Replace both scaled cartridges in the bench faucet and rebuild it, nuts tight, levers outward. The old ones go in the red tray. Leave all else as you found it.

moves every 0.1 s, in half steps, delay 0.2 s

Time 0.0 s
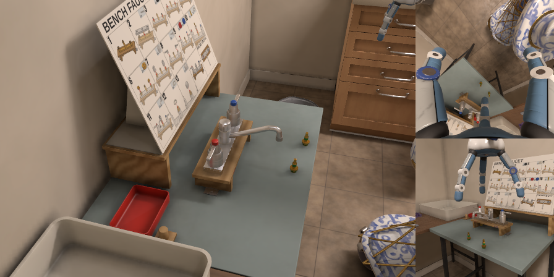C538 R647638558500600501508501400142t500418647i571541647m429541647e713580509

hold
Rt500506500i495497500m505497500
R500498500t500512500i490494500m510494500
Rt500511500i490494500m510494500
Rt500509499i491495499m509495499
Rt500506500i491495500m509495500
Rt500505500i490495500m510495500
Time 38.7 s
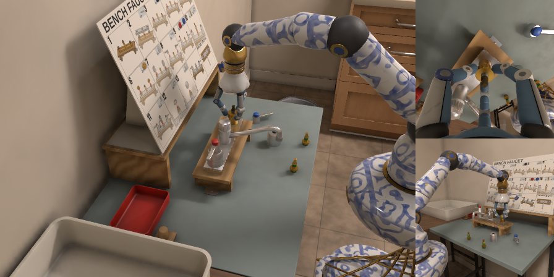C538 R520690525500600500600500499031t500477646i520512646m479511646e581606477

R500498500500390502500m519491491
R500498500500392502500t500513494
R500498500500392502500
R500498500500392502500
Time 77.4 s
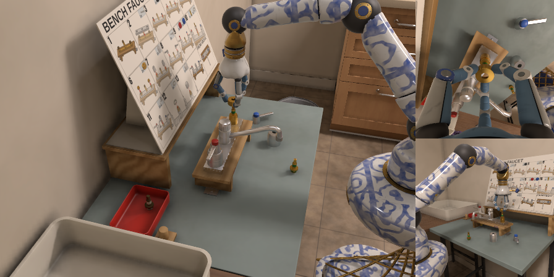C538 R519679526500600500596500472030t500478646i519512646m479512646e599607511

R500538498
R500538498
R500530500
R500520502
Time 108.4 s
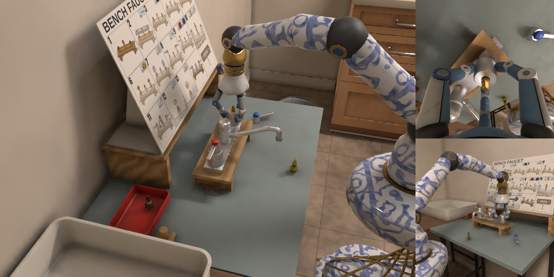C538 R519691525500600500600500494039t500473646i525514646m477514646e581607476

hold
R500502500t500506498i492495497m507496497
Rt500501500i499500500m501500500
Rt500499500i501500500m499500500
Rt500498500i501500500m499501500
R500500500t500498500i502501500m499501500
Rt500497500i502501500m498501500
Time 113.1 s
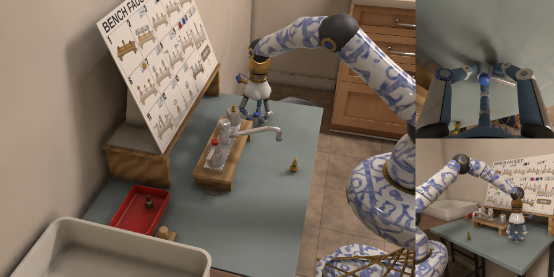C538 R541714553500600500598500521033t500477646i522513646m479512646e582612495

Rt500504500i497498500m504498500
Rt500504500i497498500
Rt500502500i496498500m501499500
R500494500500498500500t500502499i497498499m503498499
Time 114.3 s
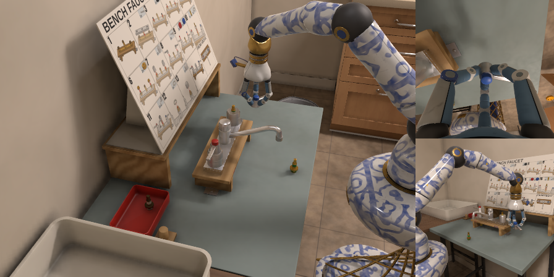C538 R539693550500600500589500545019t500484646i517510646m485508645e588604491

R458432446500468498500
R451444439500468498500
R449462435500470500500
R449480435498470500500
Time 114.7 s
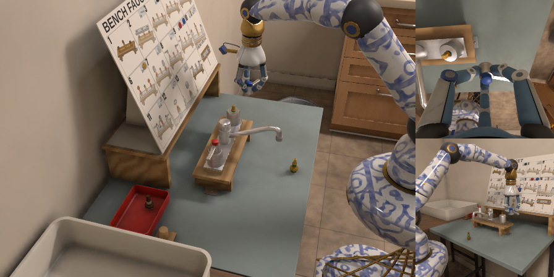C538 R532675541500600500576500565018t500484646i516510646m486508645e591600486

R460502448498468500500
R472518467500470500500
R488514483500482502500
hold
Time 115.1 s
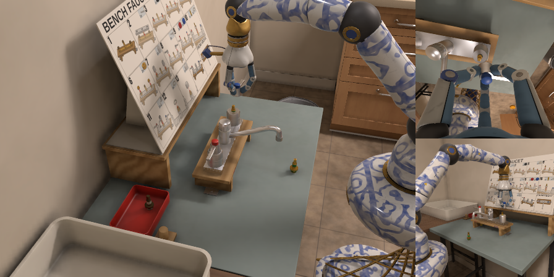C538 R521671528501600500558500581018t500484646i516510646m486508645e588601482

R500500500
hold
hold
hold
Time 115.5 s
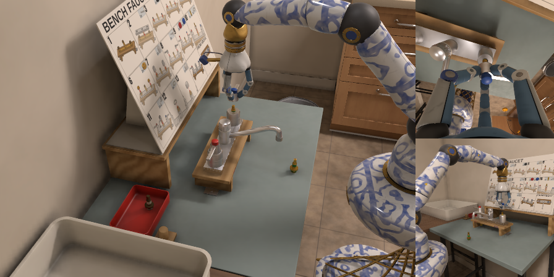C538 R520673525500600500551500586018t500484646i516510646m486508645e588601482

hold
R502500498507502491500i483488490m515492492
R502504496512502483500
R500512496509500487500
R500516500504500496500
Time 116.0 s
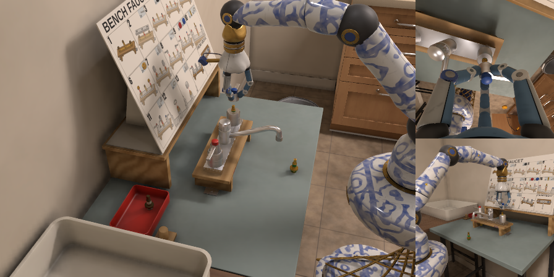C538 R520673525504600503552495585018t500484646i517509646m486508645e587602481

R502522500
R500530498
R500534500
R500532500
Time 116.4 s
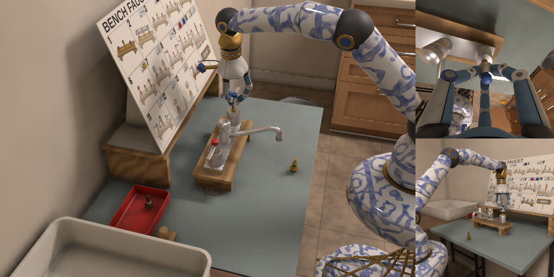C538 R520677525508599506552491585018t500484646i517509646m486508645e584604480

R500526500
R502522502
hold
R502502502
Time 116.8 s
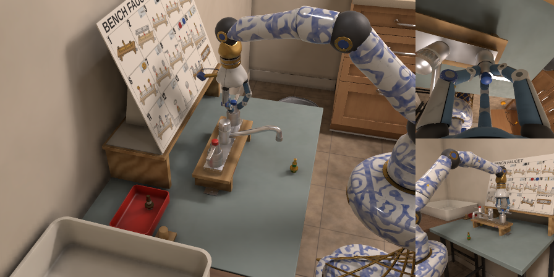C538 R520683525508600506552491585018t500484645i516509646m486508645e583605480

R502502500500500498500
hold
hold
Ri483489490m514493493
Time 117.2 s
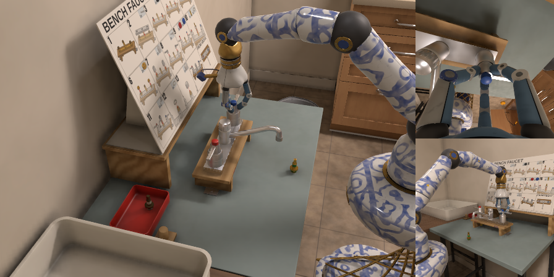C538 R520683525508599506552490585018t500483646i517509646m486508645e583605480

R502502502
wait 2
R502504502t500507497i491494495m507497497
Rt500501500i499500500m501500500
Rt500499500i501500500m499500500
Rt500499500i501501500m499501500
Rt500498500i501501500m498501500
R500500500t500498500i502501500m498502500
R500498500t500490500i508505500m492505500
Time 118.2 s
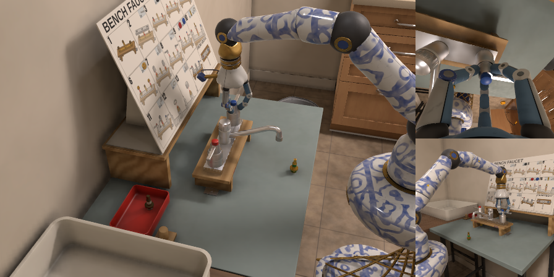C538 R520684525508599506552490585022t500481646i519510646m485508645e583605480

R500492500t500487500i509507500m490506501
R500468500500502500500t500490500i506505500
R500446500500506500500t500496500m495504501
R500446498500518502500
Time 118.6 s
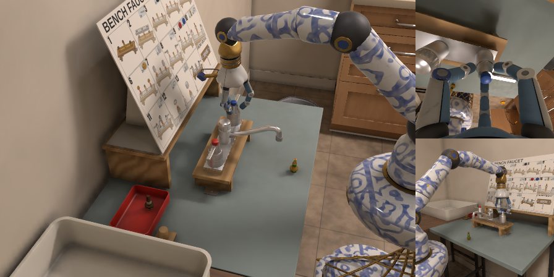C538 R520682525508599506552490585041t500470646i526514646m477513646e583605480

R497458492500530504500t500501500
R491468473500536504500
R485474451500538504500m499500500
R479478432500538504500
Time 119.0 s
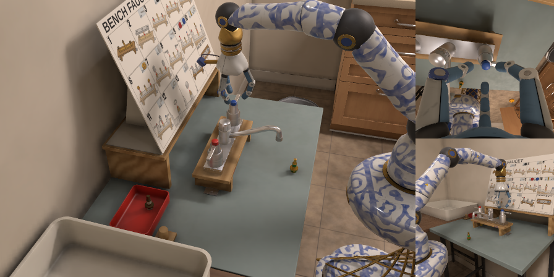C538 R520672524507600505565492575046t500469646i527516646m474515647e585603479

R476482420498538504500
R473486416498538504500
R473490414498538504500
R473496414498536502500
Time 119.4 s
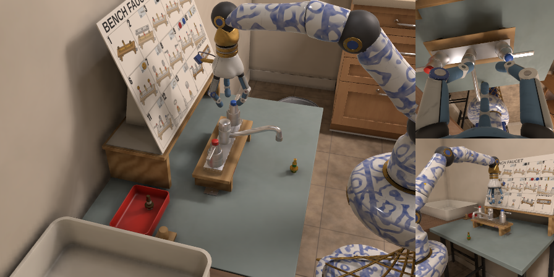C538 R515667508504600503584495553046t500469646i527516646m473515647e585602473

R473504416498536502500
R473516418498538502500
R476524422498538504500
R481542436498534504500
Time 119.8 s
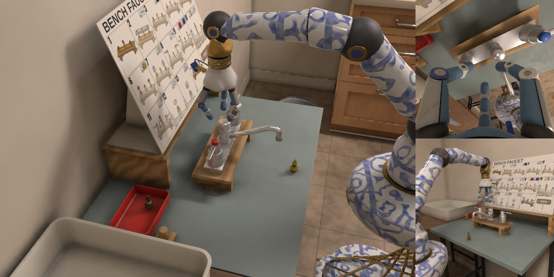C538 R508668490502600502596497528046t500469646i527516646m473515647e584602464

R487556455498528502500
R492558477498516500500
R497550492498506500500
R502530498
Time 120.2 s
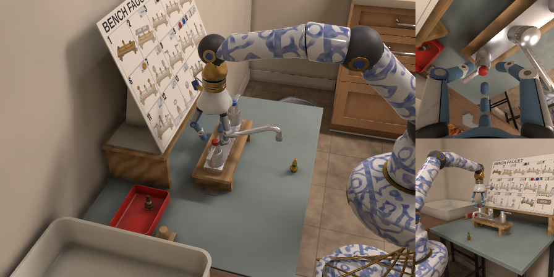C538 R504677477500600501600499505046t500469646i527516646m473515647e583605457

R502510500
hold
hold
hold
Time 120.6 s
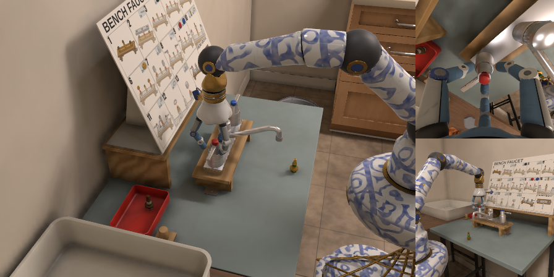C538 R504683477500600500600500504046t500469646i527516646m473515647e581606457

R500500500t500504500i497498500m504498500
R500502500
R500504500t500504500m504498500
Rt500504500i497498500m504497500
Rt500504500i497498500m504497500
R500498500t500504500i497498500m504497500
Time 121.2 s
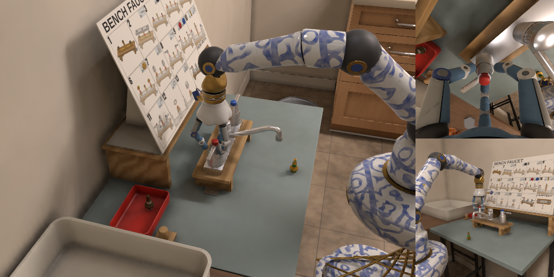C538 R504684477500600500600500504038t500473646i524514646m477513647e581606457

Rt500504500i497498500m505498500
Rt500504500i497498500m505498500
Rt500504500i497498500m505498500
Rt500504501i497498501m501500500
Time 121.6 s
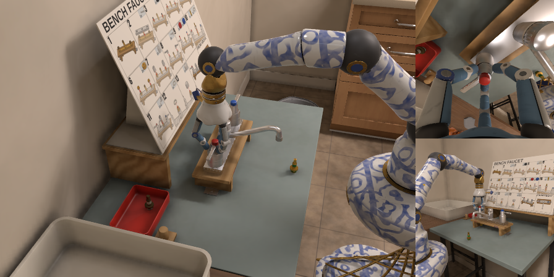C538 R504683477500600500600500504028t500478646i521512646m482510647e581606457

Rt500499500i497498500
R500498500i496498500
R500490500i495498500
R500478500t500501500i499500500m502499499
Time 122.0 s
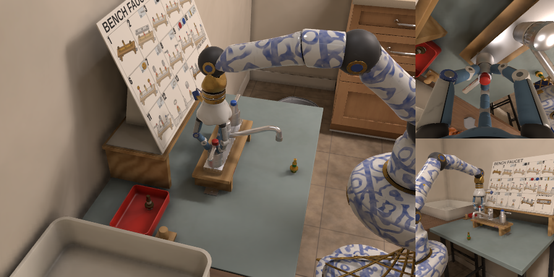C538 R504683477500600500600500504024t500480647i518510647m483510647e581606457

R500456500t500507498i493496496m509494496
R500438496500498500500t500513495i487492492m516491492
R500442484500496500500t500512495i487492492m514491492
R499460470500496500500t500509496i489494494m511493494
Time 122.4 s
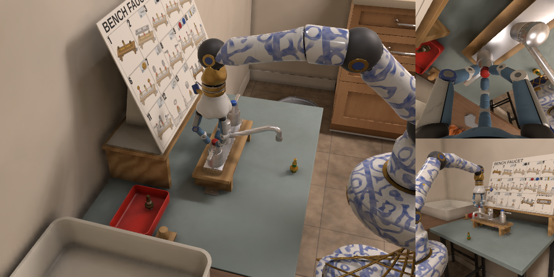C538 R504676477500600500600500504015t500483646i513508645m487508645e582605457

R497498452500496500500t500497504i504503505m495503505
R496536438500496500500m496503505
R493564432500496500500t500498503i503503504m497502504
R495578434500496500500t500503501i499500502m501500502
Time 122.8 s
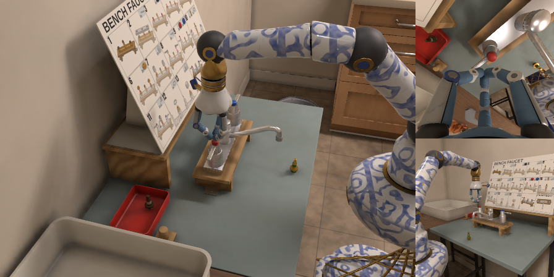C538 R504672469500600500600500507003t500489645i508504644m493504644e584604455

R496584438500496500500t500505500i497498501m503499501
R500594438500496498500i497498500m504498500
R494594442500496500500t500503501i495497500m505497500
R499582448498496500500t500501500i498499499m502499499
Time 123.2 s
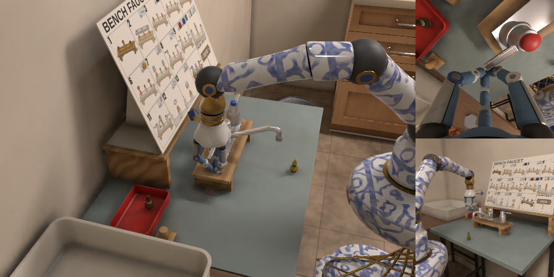C538 R502689455500600500599500510002t500492646i509505647m492505647e582608448

R497568456498496500500t500507497i490494495m510494494
R497554468500496500500t500513493i483490489m517490488
R498528484t500516491i480488486m521488485
hold
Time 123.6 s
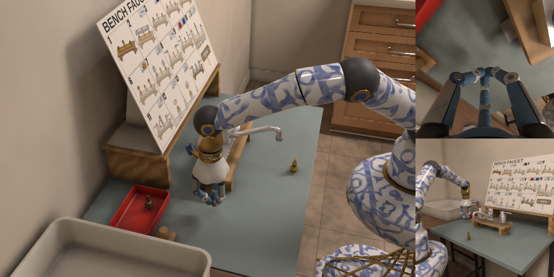C538 R501706444501600500599499514000t500493647i506504647m494504647e578615442

Rt500509495i488493492m513492492
Rt500502499i496498498m504498498
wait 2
R500468502t500500499i498499498m503499498
R501432506500504500500t500490500i507505500m493505500
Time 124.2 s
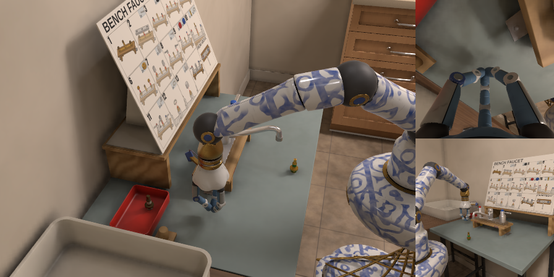C538 R501708443500600500599500514000t500493647i507504647m494504647e577616441

R503408514t500479500i517510500m483511500
R502398522500504500500t500477500i520512500m480512500
R502396536500506500500
R503402550t500493500
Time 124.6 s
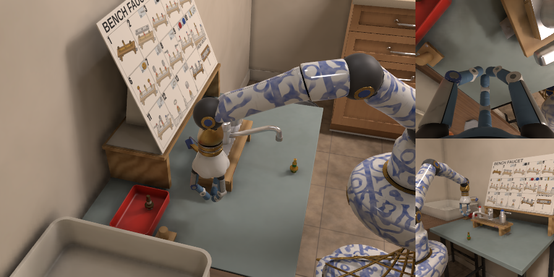C538 R502695444500600500599500512013t500484647i512507647m489507647e580612442

R505414566500504500500i503502500
R506428580500504500500t500501500i501500500m499500500
R506456592500504498500t500501500
R506488596500506498500
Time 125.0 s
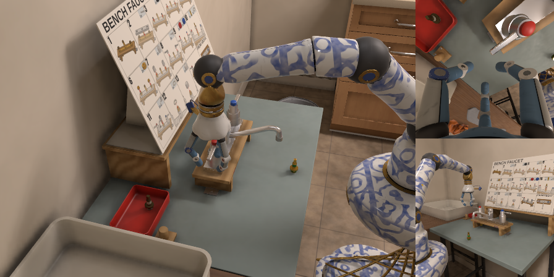C538 R502674454499600500600501509047t500468647i527516647m473516647e583606448

R506522578
R506544554500504500500
R503550526
R501546508
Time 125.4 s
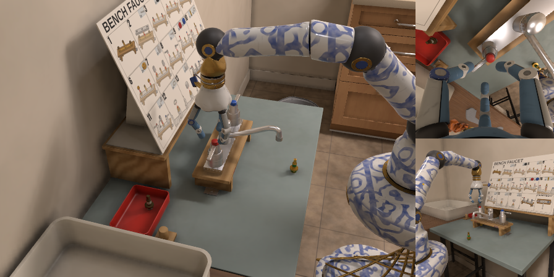C538 R504671473500600499600500505046t500469647i527516647m473516647e583604456

R500538500
R500530500
R500516500
hold
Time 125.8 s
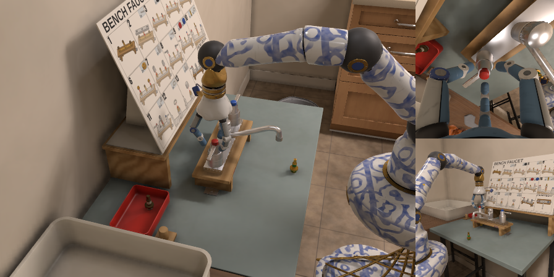C538 R504681477500600499600500504046t500469647i527516647m473516647e582606457

hold
R500500500
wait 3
R500500500t500505500i496497500m505497500
hold
R500502500t500505500i496498500m505497500
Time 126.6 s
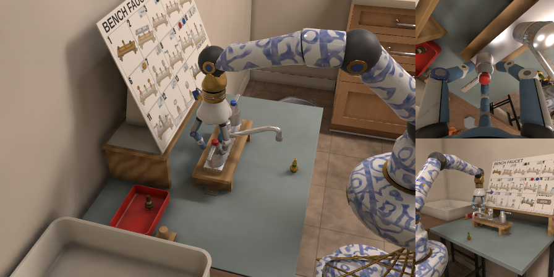C538 R504683477500600500600500504046t500469647i527516647m473516647e581606457

Rt500505500i495498500m505497500
Rt500505500i496498500m505497500
Rt500505500i496497500m505497500
Rt500505500i496497500m505497500
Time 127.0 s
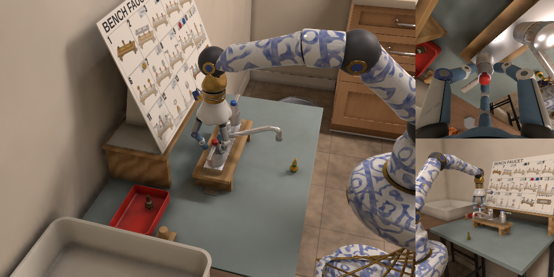C538 R504683477500600500600500504035t500475647i523513647m478513647e581606457

Rt500505500i496497500m505497500
Rt500505500i495498500m505497500
Rt500500499i495498500m501499500
Rt500504498i496498498m505496497
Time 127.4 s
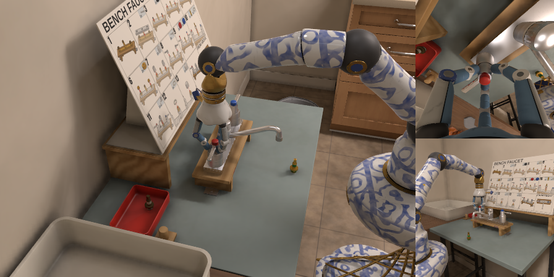C538 R504683477500600500600500504023t500481647i518510647m484510647e581606457

R500498500t500510496i489494494m513492493
R500490500t500515493i484491490m519489489
R502480500t500512495i487493493m516492492
R502466500t500511495
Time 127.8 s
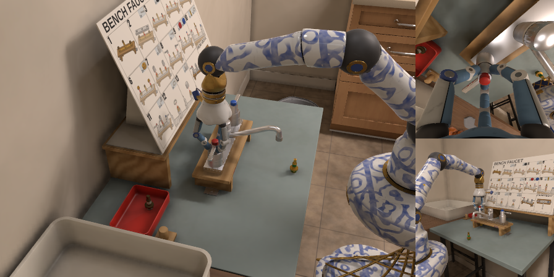C538 R504683477500600500600500504020t500482647i516509646m485509647e581606457

R500460500i488493494
R500472500t500511495i487493493m516490491
R500490500t500513494i485492492m517489490
Rt500514493i483491490m519488488
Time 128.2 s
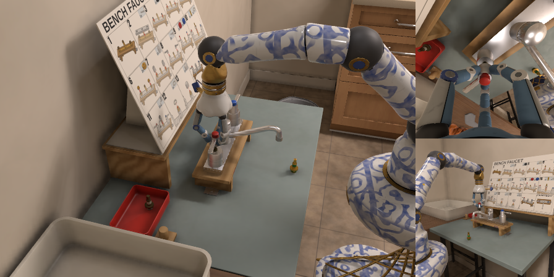C538 R504676477500600500600500504019t500483646i516509646m485509647e582605457

Rt500515493i482490490m520488488
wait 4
R500500500
hold
R500500500
hold
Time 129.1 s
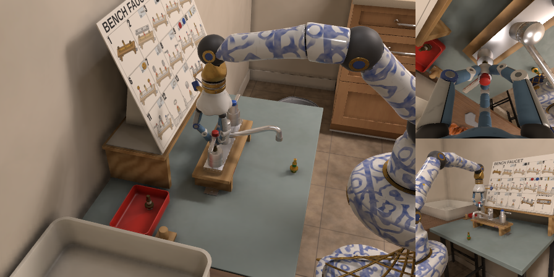C538 R504676477500600500600500504019t500483646i516509646m485509647e582605457

hold
R499476494502498500500
R498460482502496500500
R498480458500496500500
R495512436500496500500
R494546424502494500500
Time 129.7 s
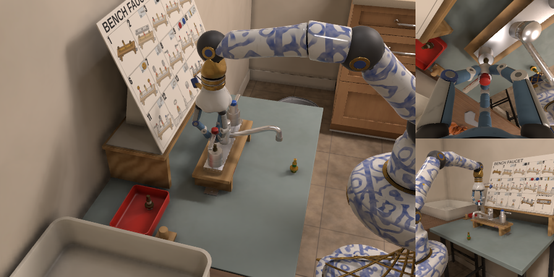C538 R504672475500600501600500505019t500483646i516509646m485509647e583604457

R494568422
R494582426500496498500
R495586430500496498500
R496590438500496500500
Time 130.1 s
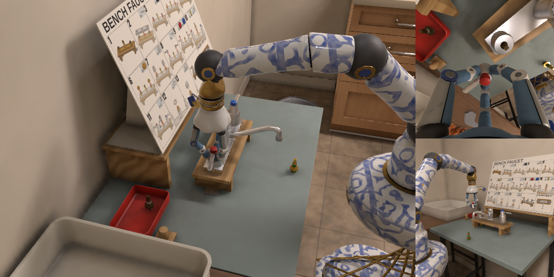C538 R503680460500600501600500509019t500483646i516509646m485509647e582607450

R496590446500496500500
R498578462500494500500
R498562478
R499534490500498502500
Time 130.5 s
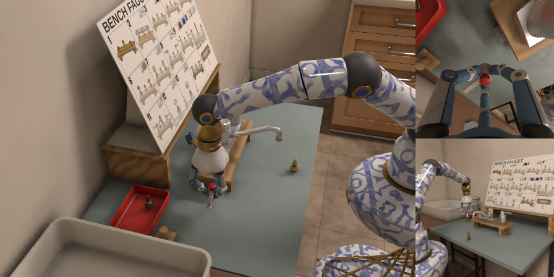C538 R501700446502600502599498512019t500483646i516509646m485509647e578614442

hold
Rt500512494i485493492m517489489
Rt500510496i487494494m514490492
Rm515490491
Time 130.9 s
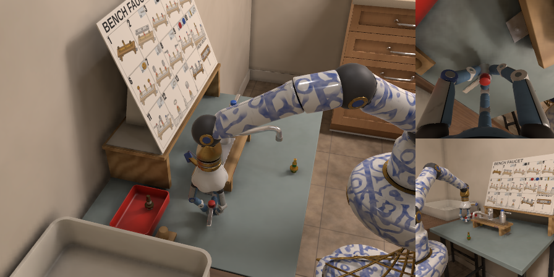C538 R501708443501600502599499514019t500483646i516509646m485509647e576618440

hold
hold
R502514500
R502528500
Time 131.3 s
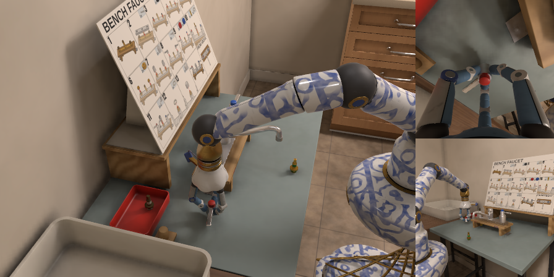C538 R501708443501600502599499514019t500483647i516509646m485509647e576617440

R500528500
R500520500498500498500
R500510500t500512494i486493492m517490490
Rt500513494i484492491m518489489
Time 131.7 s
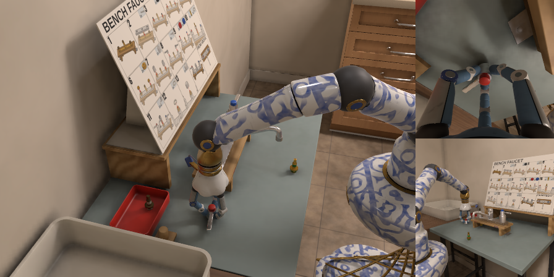C538 R501713443501600502599499514019t500483647i516509646m485509647e575619440

Rt500515493i482491490m520487488
Rm520487487
Rt500511495i486493493m515490491
Rt500504499i495498498m505497498
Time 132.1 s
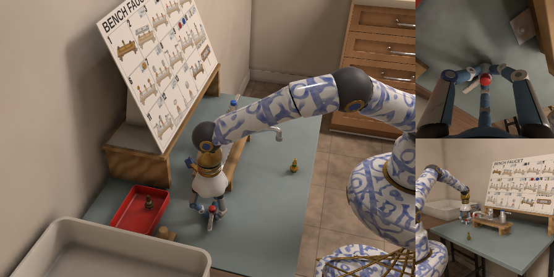C538 R501714443502600501599498514019t500483646i516509646m485509647e575620441

R500506500t500499500i501500500m499500500
Rt500499500i501501500m499501500
R502502500t500498500i501501500m498501500
Rt500498500i502501500m498501500
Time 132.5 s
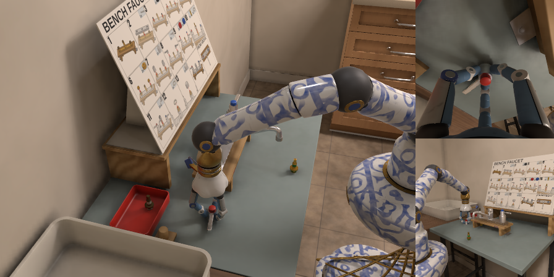C538 R501714443502600501599498514021t500482647i517509647m484510647e575620441

R500500500t500494500i505503500m494503500
Rt500489500i509506500m489506500
R500492500t500485500i513508500m486507500
R500464500t500487500m489506500
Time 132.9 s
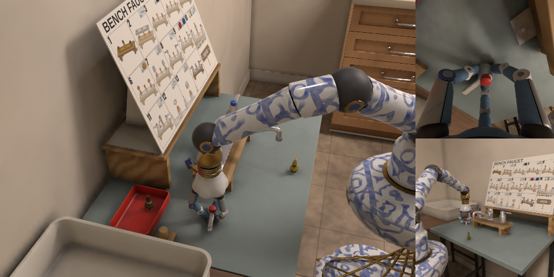C538 R501714443502600501599498514030t500477647i520511647m481512647e575620440

R500434502i507504500
R501412514500502500500
R503402528500504500500
R503400546500506500500
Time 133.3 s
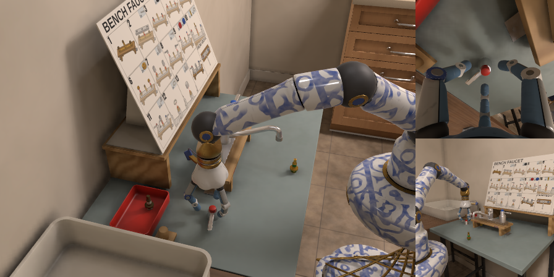C538 R501704443502600501599498514057t500463647i532518647m468518647e577617441

R504408560500506500500
R506420574500504500500
R507432584500504500500
R507456588498506500500
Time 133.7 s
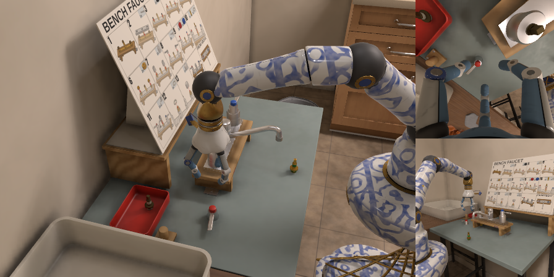C538 R502684454501600501599499510058t500463647i532519647m468519647e581609446

R507488584498506500500
R507530568500504500500
R505562546502504500500
R502568522500506502500
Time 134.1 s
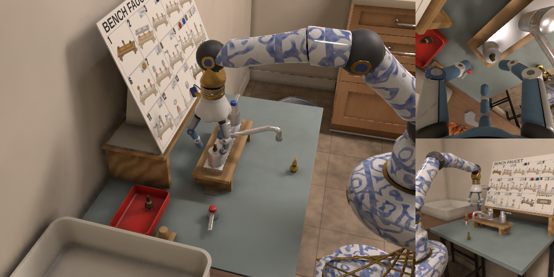C538 R504677472500600500600500506059t500463647i532519647m468519647e582605455

R501554508500504502500
R500530502
R500510500
hold
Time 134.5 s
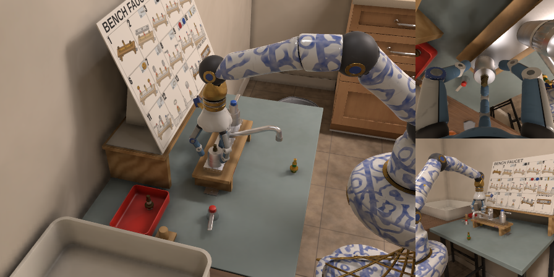C538 R504690477500600500600500503059t500463647i532519647m468519647e580607456

hold
hold
R500502498t500503500i497498500m503498500
R502502498t500506500i496497500m505497500
Ri496497500
